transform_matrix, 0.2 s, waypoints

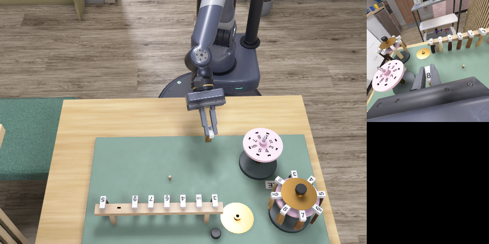R 603 -70 163, 85 16 -51, 18 -98 0, 14. Base. Camera 1304 -160 1144, -60 1 -80, 1 100 0
matrix: 0.500 0.183 0.846 0.603 0.095 -0.983 0.157 -0.070 0.861 0.002 -0.509 0.163; gripper: 0.014
base: 0.000 0.000 0.000

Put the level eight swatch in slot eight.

matrix: 0.496 0.226 0.838 0.576 0.117 -0.974 0.193 -0.026 0.860 0.002 -0.510 0.167; gripper: 0.009
